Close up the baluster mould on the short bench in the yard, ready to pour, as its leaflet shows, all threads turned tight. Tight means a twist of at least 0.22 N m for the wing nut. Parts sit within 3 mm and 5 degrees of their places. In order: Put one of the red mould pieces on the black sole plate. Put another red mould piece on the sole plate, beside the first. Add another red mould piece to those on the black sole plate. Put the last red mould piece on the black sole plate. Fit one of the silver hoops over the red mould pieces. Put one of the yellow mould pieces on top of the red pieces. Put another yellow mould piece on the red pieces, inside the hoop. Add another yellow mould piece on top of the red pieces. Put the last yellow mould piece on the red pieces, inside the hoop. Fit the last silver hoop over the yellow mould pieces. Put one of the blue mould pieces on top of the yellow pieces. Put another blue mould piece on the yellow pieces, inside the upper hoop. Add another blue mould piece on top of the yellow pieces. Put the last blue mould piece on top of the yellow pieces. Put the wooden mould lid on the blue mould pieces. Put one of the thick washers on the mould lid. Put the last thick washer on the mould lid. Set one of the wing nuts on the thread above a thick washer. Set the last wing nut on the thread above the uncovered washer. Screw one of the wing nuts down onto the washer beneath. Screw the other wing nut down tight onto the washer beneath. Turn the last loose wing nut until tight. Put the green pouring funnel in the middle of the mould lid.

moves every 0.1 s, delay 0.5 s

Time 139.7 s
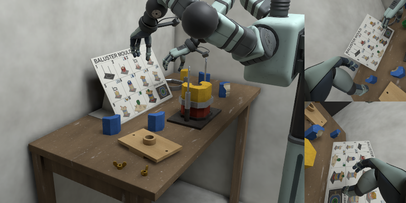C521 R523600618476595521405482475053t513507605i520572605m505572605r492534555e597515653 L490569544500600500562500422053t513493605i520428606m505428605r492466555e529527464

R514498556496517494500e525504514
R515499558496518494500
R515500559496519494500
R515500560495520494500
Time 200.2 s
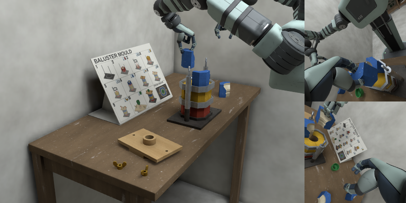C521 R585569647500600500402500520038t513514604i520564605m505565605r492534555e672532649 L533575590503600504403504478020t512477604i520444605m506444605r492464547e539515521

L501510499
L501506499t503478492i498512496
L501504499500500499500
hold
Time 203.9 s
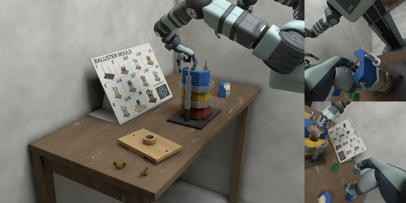C521 R585569647500600500402500520038t513514604i520564605m505565605r492534555e672532649 L535594590503600506402505480040t513487605i520434606m506434606r492466555e536522524

hold
L500500499
hold
Rt500498500i500502500m500502500 L501499499
R501496499 L501490499
R501491499 L500480499500499500500
R501488498 L500468498500494500500
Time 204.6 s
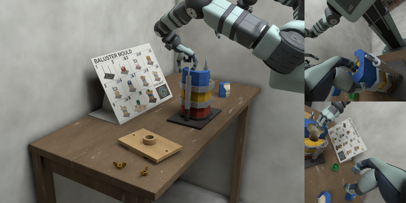C521 R585569647500600500402500520038t513514604i520564605m505565605r492534555e672532649 L535594590503600506402505480040t513487605i520434606m506434606r492466555e536522523

R501489498 L500459496499488500500
R500493498 L499450492499480500500
L497446487499473500500e502474459
L492449479499468500500e502477451
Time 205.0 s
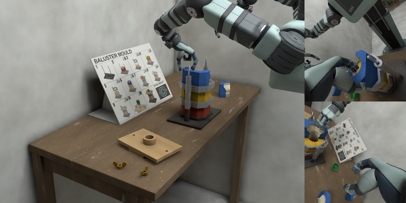C521 R585568647500600500402500520041t513513604i520566605m505566605r492534555e672531649 L535591591503600506402505479040t513487605i520434606m506434606r492466555e537522523

L488457470499467500500e504480447
L485469463499467500500e506484444
L483480458499468500500e508489444
R501501499 L482490456499468500500e509495446
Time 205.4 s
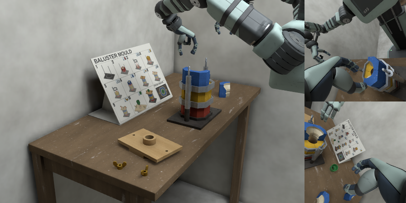C521 R585564647500600500402500520041t513512604i520566605m505566605r492534555e671529649 L534573589502600505409504458040t513487605i520434606m506434606r492466555e538513515

L482496455499467500500e511500448
L482501455499467500500e512504452
L481504455499467499500
L480506454499467499500
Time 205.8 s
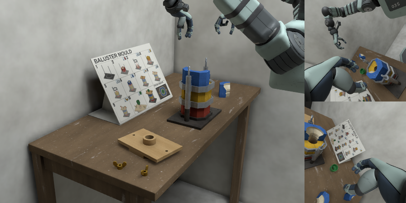C521 R585564647500600500402500520041t513512604i520566605m505566605r492534555e671529649 L528556576500600504440503420040t513487605i520434606m506434606r492466555e540504493

L480508453499468499500e507518461
L480511452499468499500e500528464
L480514452499469499500e497534468
L482518457499473500500e495535474
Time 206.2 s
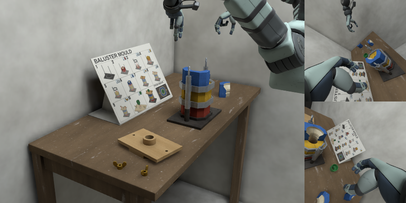C521 R585564647500600500402500520041t513512604i520566605m505566605r492534555e671529649 L521554559499600503479503402040t513487605i520434606m506434606r492466555e544504470

L485522464499477500500e494534481
L490523476499483500500e496525488
L495522487499488500500
L499513496
